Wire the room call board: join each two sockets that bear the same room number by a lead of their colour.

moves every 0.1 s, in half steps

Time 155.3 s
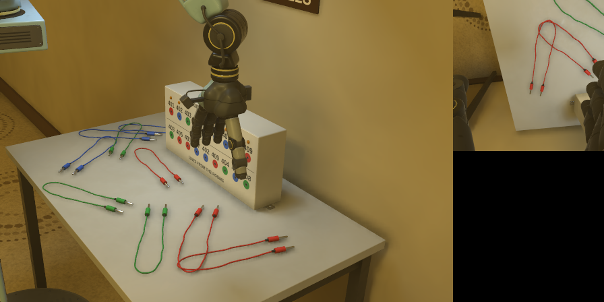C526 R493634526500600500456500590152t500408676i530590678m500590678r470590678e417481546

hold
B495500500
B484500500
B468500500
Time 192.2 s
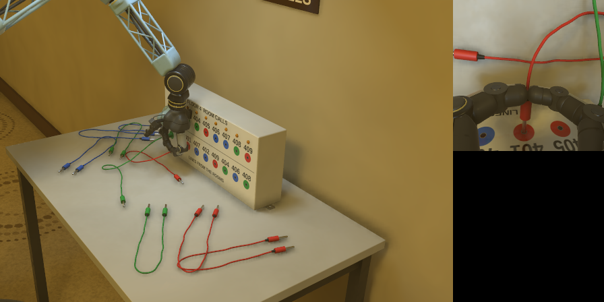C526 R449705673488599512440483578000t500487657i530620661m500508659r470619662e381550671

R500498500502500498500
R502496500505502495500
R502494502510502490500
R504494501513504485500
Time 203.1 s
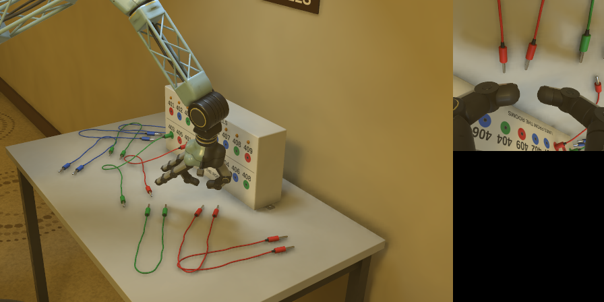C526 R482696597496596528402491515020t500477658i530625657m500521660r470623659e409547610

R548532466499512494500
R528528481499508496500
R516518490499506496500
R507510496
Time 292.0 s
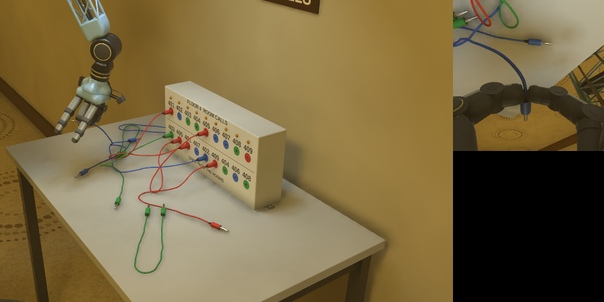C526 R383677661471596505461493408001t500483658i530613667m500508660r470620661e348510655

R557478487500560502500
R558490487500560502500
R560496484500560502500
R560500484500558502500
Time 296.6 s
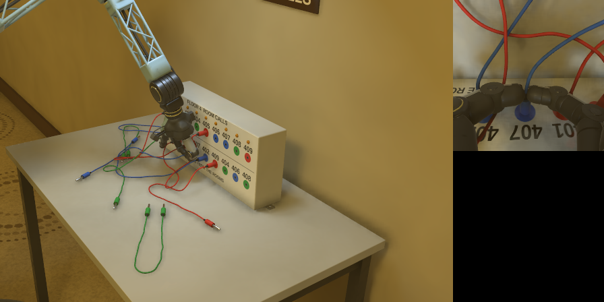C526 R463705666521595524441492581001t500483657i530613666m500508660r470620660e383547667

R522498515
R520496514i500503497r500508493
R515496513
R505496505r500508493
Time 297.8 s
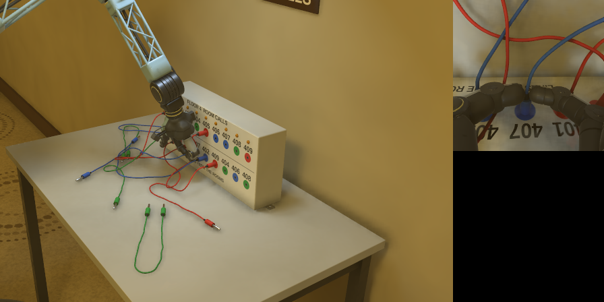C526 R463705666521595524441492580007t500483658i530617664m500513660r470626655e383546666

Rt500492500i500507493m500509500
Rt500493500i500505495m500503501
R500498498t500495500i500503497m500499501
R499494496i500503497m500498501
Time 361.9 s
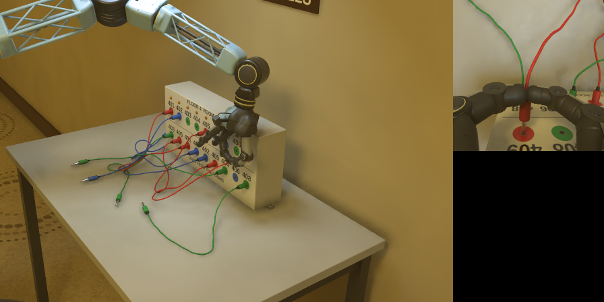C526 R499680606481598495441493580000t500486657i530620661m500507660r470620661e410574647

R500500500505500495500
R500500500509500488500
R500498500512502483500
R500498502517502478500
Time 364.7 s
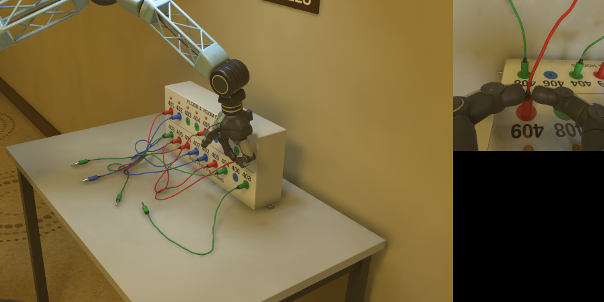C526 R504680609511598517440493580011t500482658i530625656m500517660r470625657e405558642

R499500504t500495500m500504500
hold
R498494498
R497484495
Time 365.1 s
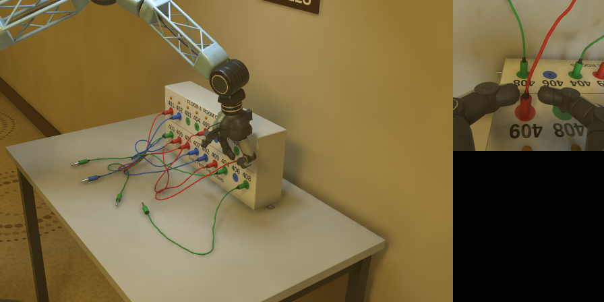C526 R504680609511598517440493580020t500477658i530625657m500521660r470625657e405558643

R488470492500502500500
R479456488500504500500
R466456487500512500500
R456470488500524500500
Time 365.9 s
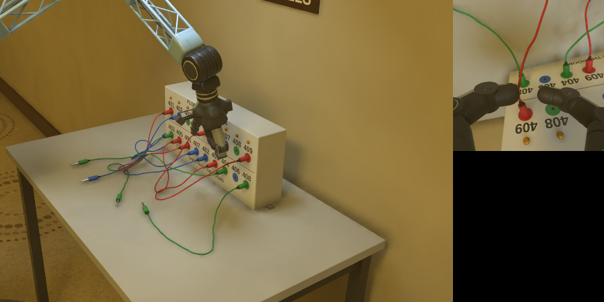C526 R487671606518598513470493595020t500477658i530625657m500521660r470625657e392544651

R412502512500560498500
R411502516500560498500
R412502520498560498500
R413504524498560498500
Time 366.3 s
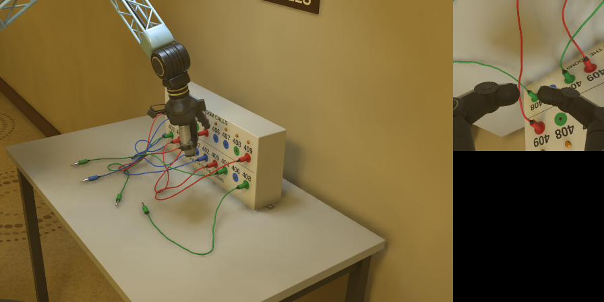C526 R470672609523597504512493599020t500477658i530625657m500521660r470625657e379538662

R415504524498560498500
R415502522498560498500
R415502522498560500500
R413504524498562500500
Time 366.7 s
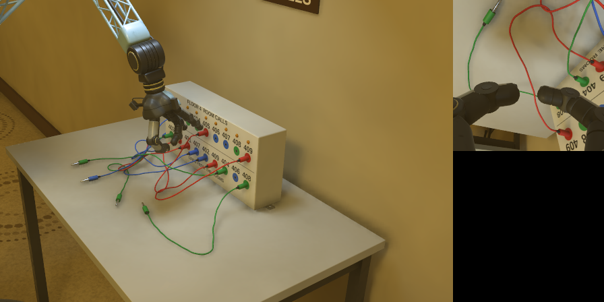C526 R453672613524597494551493585020t500477658i530625657m500521660r470625657e364537676

R415504524498562498500
R415504524498560498500
R415508522498560500500
R417516521496560501500
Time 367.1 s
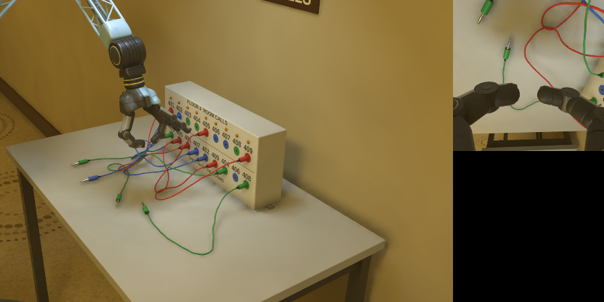C526 R438673617521597485579492561020t500477658i530625657m500521660r470625657e348543690

R421534520496562501500
R426554519496560501500
R437574512498556500500e478578548
R451586509498548500500
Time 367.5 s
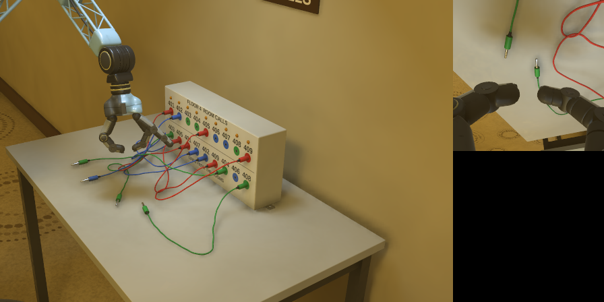C526 R422681621512596476597493523020t500477658i530625657m500521660r470625657e337557703

R463584507498540500500
R474576504498530500500
R486558503500520500500
R492540500502512502500
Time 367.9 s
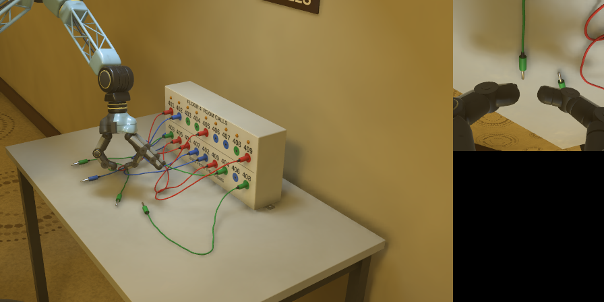C526 R415697622506596472600493497020t500477658i530625657m500521660r470625657e339571708

R496520501
hold
R500500500500500500500
hold
hold
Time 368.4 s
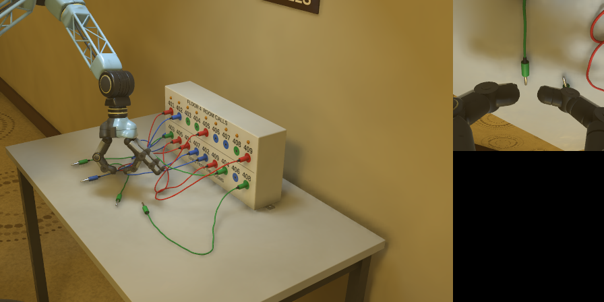C526 R414701622504596472600494494020t500477658i530625657m500521660r470625657e340572708

R500508498500498500500
R500518498
R500536498500494500500
R500550498500492500500
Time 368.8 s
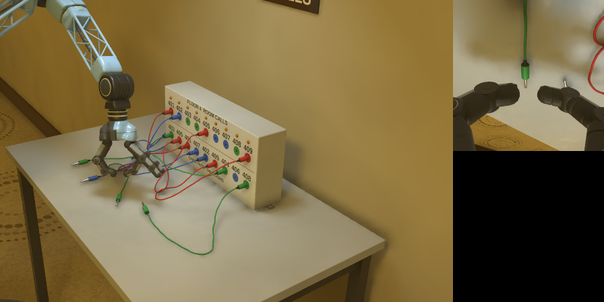C526 R414704622504596472600494495020t500477658i530625657m500521660r470625657e342574708

R499564496500492500500
R500566498500494498500
R500558498
R500544500
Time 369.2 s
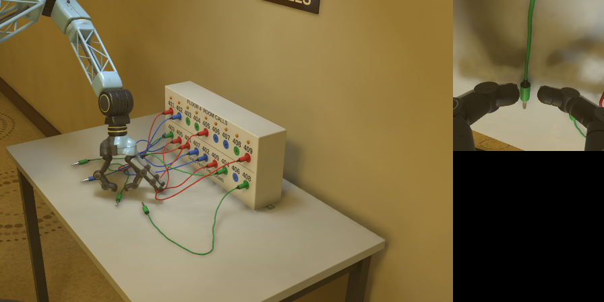C526 R414717621506596472600494500020t500477658i530625657m500521660r470625657e346582708

R500530500
R500518500
R500508500
hold
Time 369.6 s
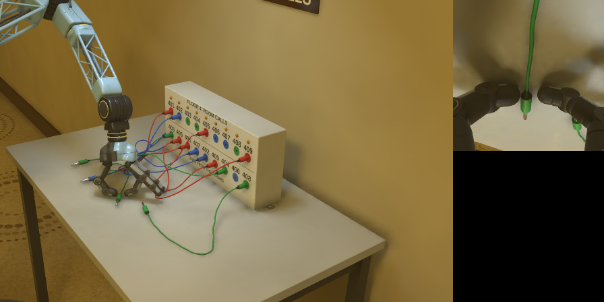C526 R414721621507596472600493500019t500478657i530626655m500521660r470625657e347584708

R500506500500500502500i500498502
Rt500499502i500497503
hold
hold
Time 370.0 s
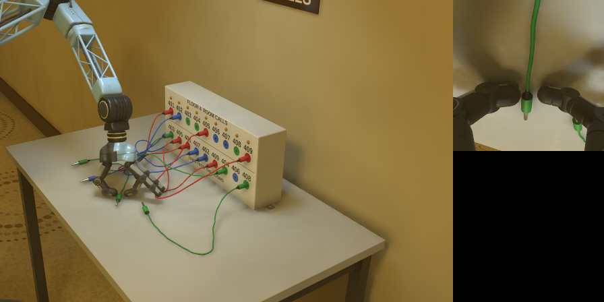C526 R413721621507596473600493500019t500479656i530626655m500521660r470625657e348584708

R502506500t500502502i500498502m500496500
Rt500503501m500495500
hold
R503506497t500503501m500495500
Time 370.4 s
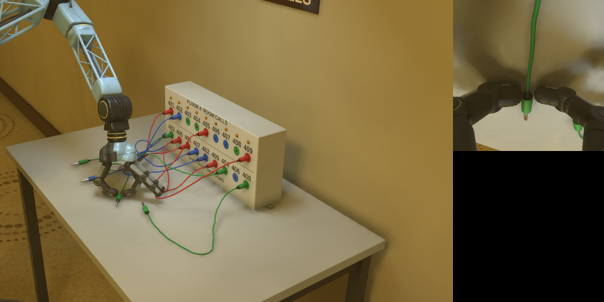C526 R413721621507596473600493500012t500481656i530627655m500516660r470625657e348584708

Rm500495500
Rm500495500
Rt500502501m500495500
Rt500503501m500495500
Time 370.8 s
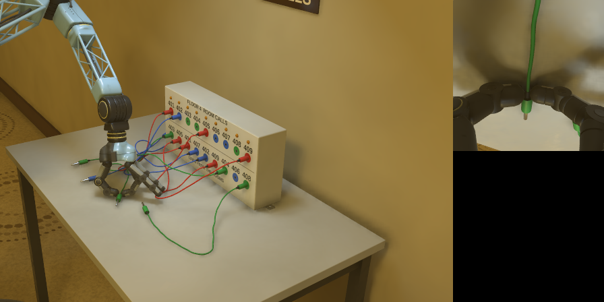C526 R414721621507596473600493500006t500483657i530626655m500512660r470625657e348584708

Rt500501500m500496498r500499501
R502506500t500504498i500495505m500491495r500493506
R502502500t500508497i500491508m500486492
R502494500t500508497r500493506e495502503
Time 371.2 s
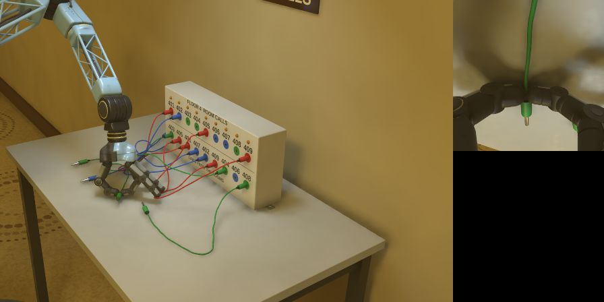C526 R414721621507596473600493500000t500484657i530625657m500508658r470620661e348584708

R500484498i500491508r500492506
R500472498t500508496i500490508m500488493r500492506
R500460498i500490508r500492506
R500452498t500506498i500491506m500491496r500492505
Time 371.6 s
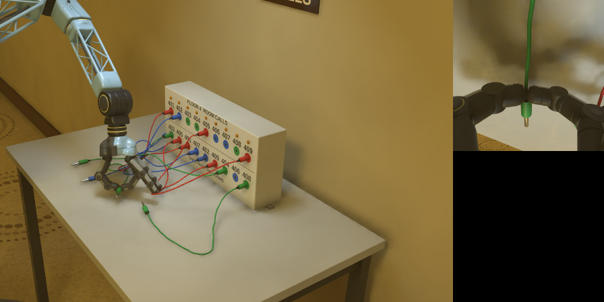C526 R414715621506596472600493500000t500485657i530614666m500508659r470611668e346581708

R500454500t500504499i500492505m500495498r500492505
R500466502i500494504r500493505
R500480500i500492505m500494497r500492504
Ri500493504r500496502
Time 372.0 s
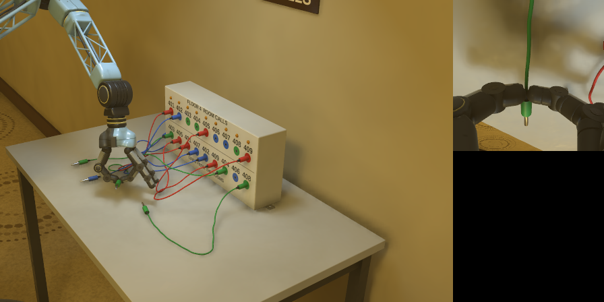C526 R414708621506596472600494500000t500485658i530605672m500508660r470601674e344575708

Ri500496502r500500499
Ri500498501r500498501
Ri500497501r500496502
hold
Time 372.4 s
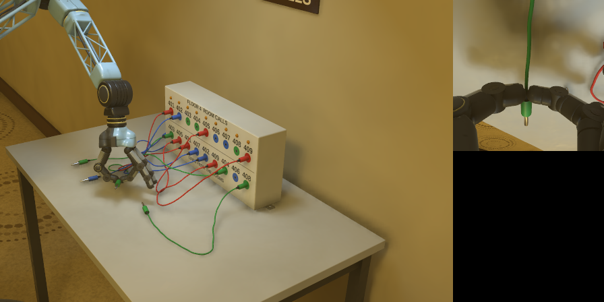C526 R414708621506596472600494500000t500485658i530600674m500508660r470599675e344575708

Ri500508495r500508495
Ri500509495r500509495
Ri500509495r500509495
Ri500509494r500509494
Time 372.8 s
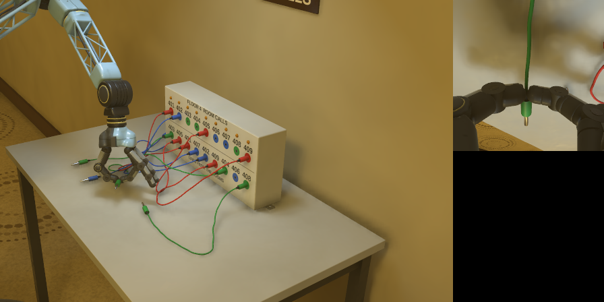C526 R414708621506596472600494500000t500485658i530608669m500508660r470607670e344575708

Ri500509494r500509494
Ri500508494r500508494
Ri500508494r500508494
Ri500508493r500508494
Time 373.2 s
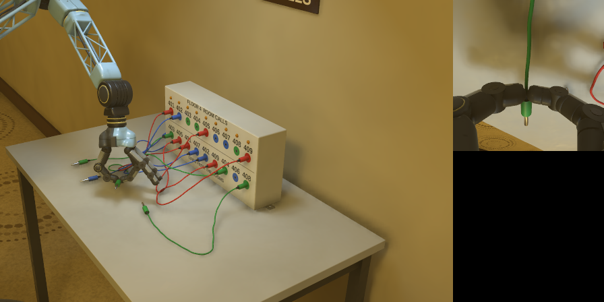C526 R414708621506596472600494500000t500485658i530617663m500508660r470616664e344575708

hold
hold
R502492500500498500500
R502480502500494500500
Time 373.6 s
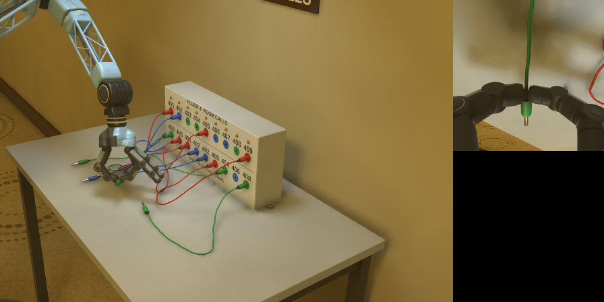C526 R414708621506596472600494501000t500485658i530623658m500508660r470622659e344575708

R503460505502488500500
R504442507502484500500e470456497
R505420511502476500500
R508406517500468500500
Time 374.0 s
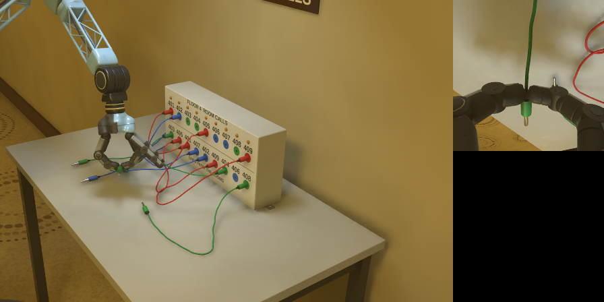C526 R415695623510596475599493514000t500485658i530623658m500508660r470622659e338566706

R512400524502458498500
R515404527502448498500
R516422533502442500500
R516444535502440502500
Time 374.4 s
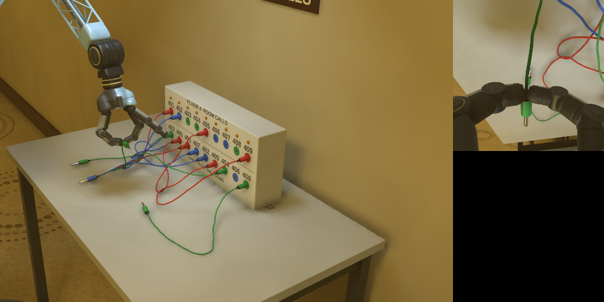C526 R418677629519596482587492548000t500485658i530623658m500508660r470622659e329547700

R517468539502440502500
R519484539504440499500
R518494541504442499500
R519498539504442501500
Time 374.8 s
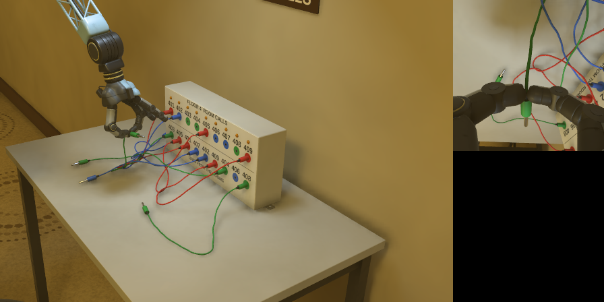C526 R421674637525597493560491579000t500485658i530623658m500508660r470622659e329535691

R518500541502440502500e525468467
R519500539504440501500e528474471
R517500539504440501500
R517500539505440503500
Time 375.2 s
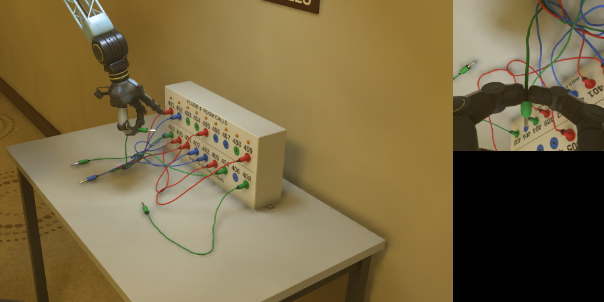C526 R425674645525597503528489595000t500485658i530623658m500508660r470622659e334529686

R520500541503440503500
R521502538503440503500
R524506540503440503500
R525512539503440503500
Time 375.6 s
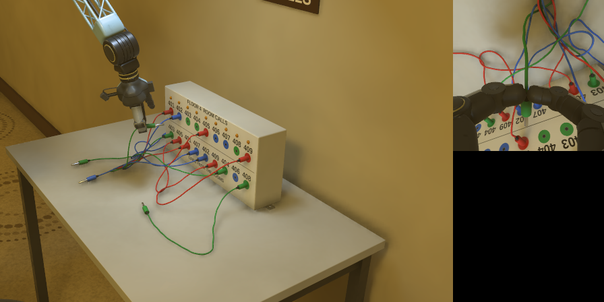C526 R429675653519597514487488598000t500485658i530623658m500508660r470622659e341528681

R527518539503442503500e545522498
R529522536503448503500
R526524531501456504500
R522522526502466502500
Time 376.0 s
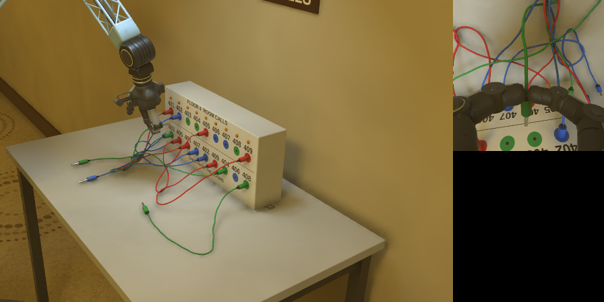C526 R435679661509597521450487585000t500485658i530623658m500508660r470622659e350533681

R516518517502476502500
R510512510502486500500
R505504505500494500500
hold
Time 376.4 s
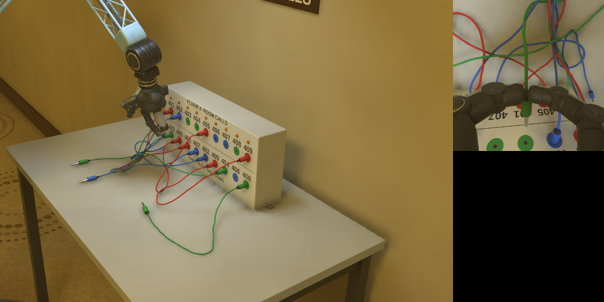C526 R436681663507597522442486580000t500485658i530623658m500508660r470622659e354535681

hold
hold
R508500506
R518500514498500498500
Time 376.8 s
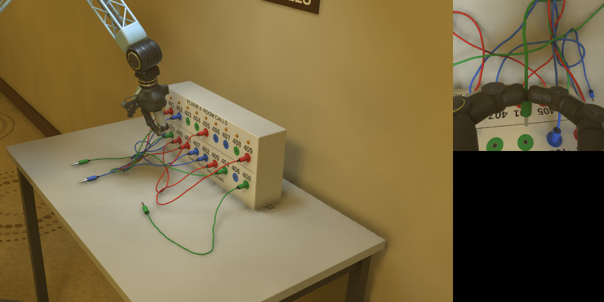C526 R437681664507597522442486581000t500485658i530623658m500508660r470622659e354536681

R534502525496500499500
R544502533494500499500
R547500534496500499500
R540500530
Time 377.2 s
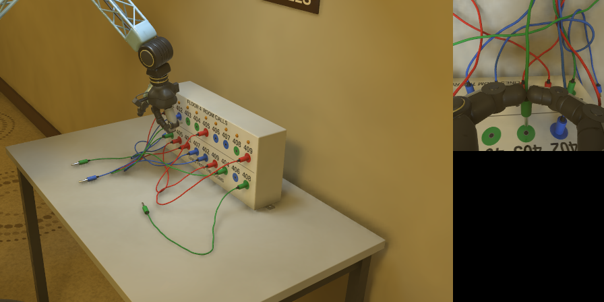C526 R446682670508598518442489581000t500485658i530623658m500508660r470622659e355541685

R530498522
R520500516
R517500512
R515500513
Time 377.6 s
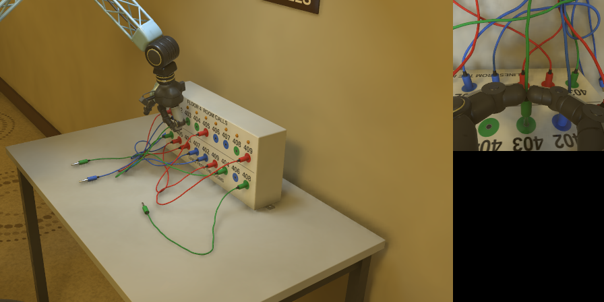C526 R450682673508598519442489581000t500485658i530623658m500508660r470622659e356543686

R517498512
R517498512502500498500
R520498514
R520498516
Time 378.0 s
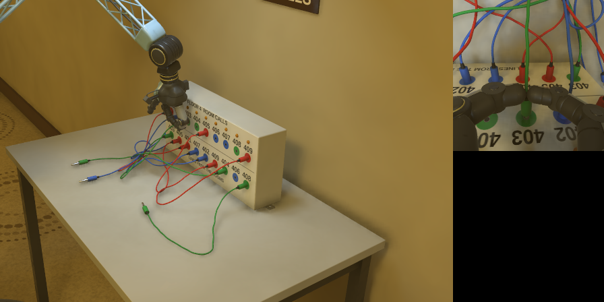C526 R453681676509598519442489581000t500485658i530623658m500508660r470622659e357545686

R520498516
R524496517502500498500i500501499r500504496
R524498515
R522498515
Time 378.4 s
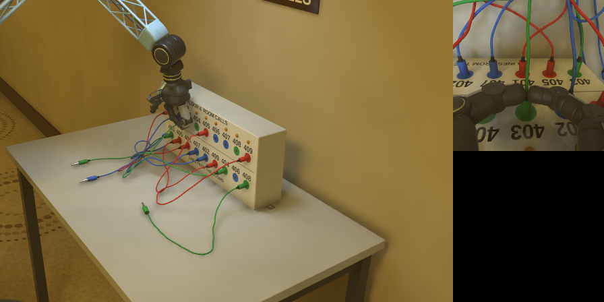C526 R455681677509598519441490580001t500485658i530624657m500508660r470623658e359546686

Rr500506494
R517498512m500496498r500507493
R508496506r500506494
R498496498
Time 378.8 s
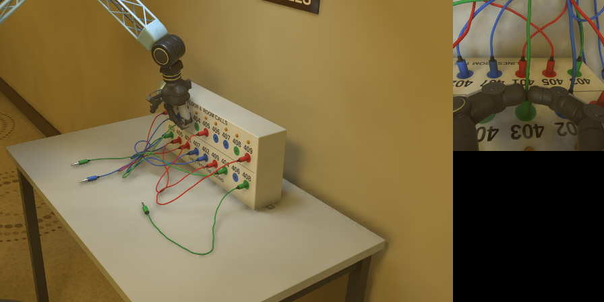C526 R455681677510598520441490580001t500485658i530624657m500509660r470629653e358546686

R495498497r500497503
R497498497r500497503
R500498498500502500500
Rr500497503
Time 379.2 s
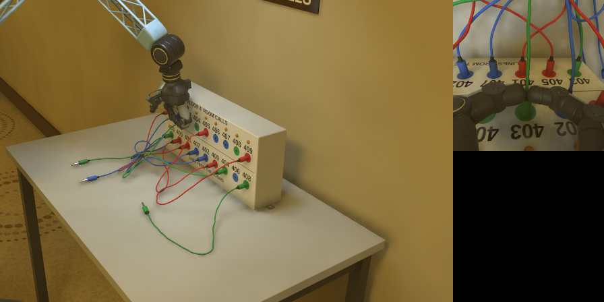C526 R455681677510598520442490581001t500485658i530624657m500509660r470627654e358545686

R500500498r500497503
Rt500499499m500506500r500498502
Rt500495499m500511500r500498502
Rt500490500m500515500r500498502
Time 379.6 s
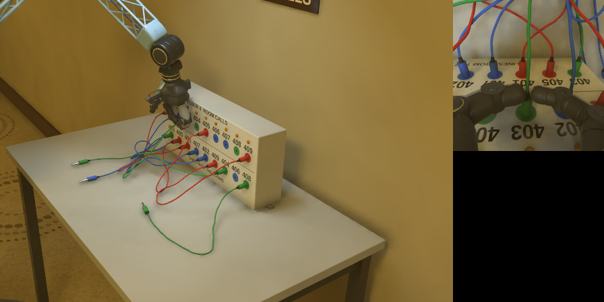C526 R455681677510598520442490581005t500484658i530624657m500513660r470626656e358545686

Rt500492500m500510500r500498502
Rt500496500m500503500
hold
R498494498
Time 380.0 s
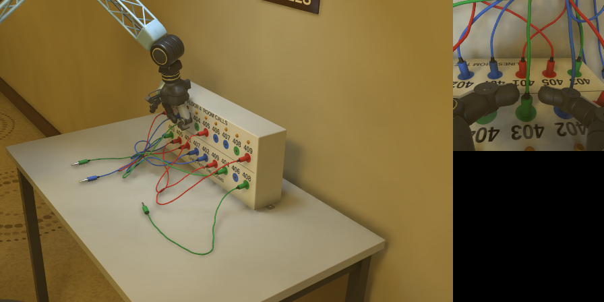C526 R455681677510598520442490581021t500477657i530624657m500522660r470624657e358545686

R495484497
R488470492500502500500
R476456487500504500500r500501500
R460458485500508500500
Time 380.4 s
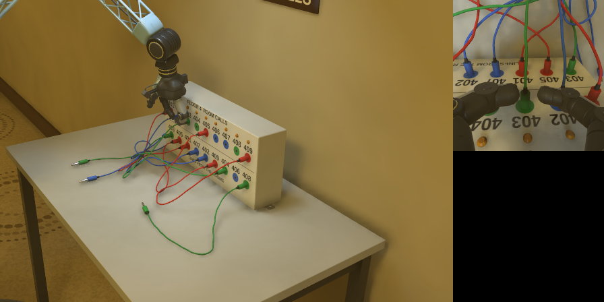C526 R451675675510597520443490582020t500477657i530624657m500521660r470625657e355541685

R443470486502516500500i500501500e449462500
R431488495502524500500
R425498513502532500500
R425502532504536499500r500501499
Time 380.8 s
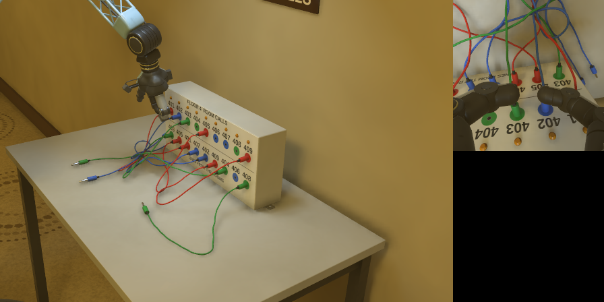C526 R438672676514597519459488590020t500477658i530625656m500521660r470624658e343534686

R431502547504540499500
R437502558504540499500
R441504565503540497500
R444504570503540497500
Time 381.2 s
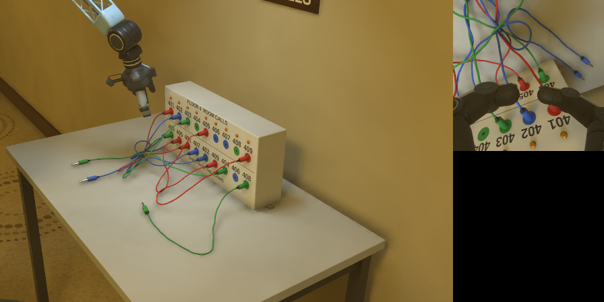C526 R427673686520596518482486597020t500477658i530625657m500521660r470623658e326532690

R447504572503540497500
R452506575503540497500r500502498e408528536
R456512576503540495500
R470524583503540495500
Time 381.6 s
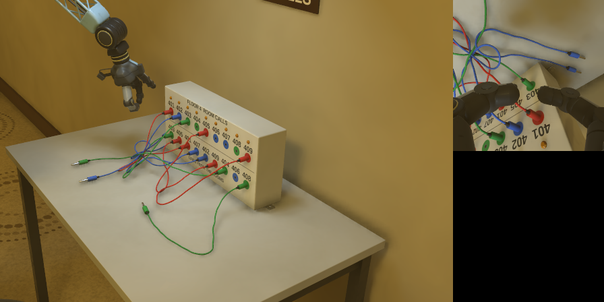C526 R416674702527595513513483598020t500477658i530625657m500521660r470623659e308537697

R490540589503538495500
R513558591502534498500
R532568587502528498500
R549572577502522498500
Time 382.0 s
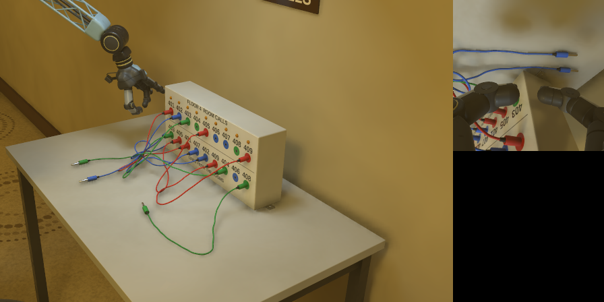C526 R419686720531595506535483592020t500477658i530625657m500521660r470623659e301555708

R559574569503514497500
R561570558503510497500
R556560547503508497500
R541546536502506500500
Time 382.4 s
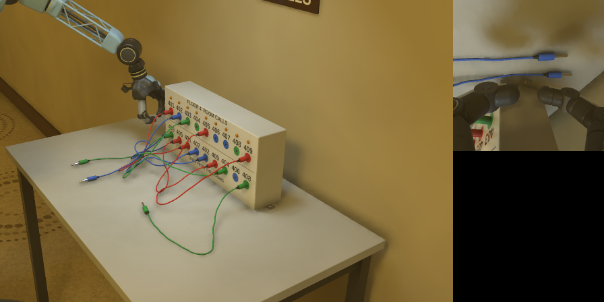C526 R431699731533594504542482589020t500477658i530625657m500521660r470623659e308574715

R528530524
R515516513502500500500
hold
R502500500
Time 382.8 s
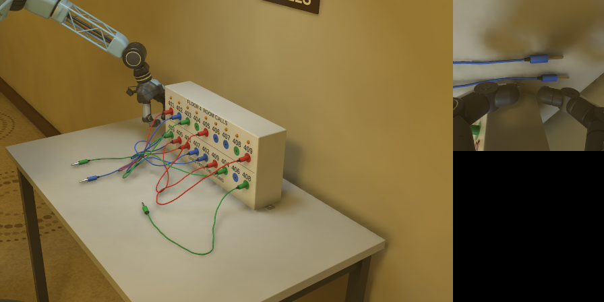C526 R433702734533594504542481589020t500477658i530625657m500521660r470623659e312579716

R502498500
hold
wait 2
R500498498
hold
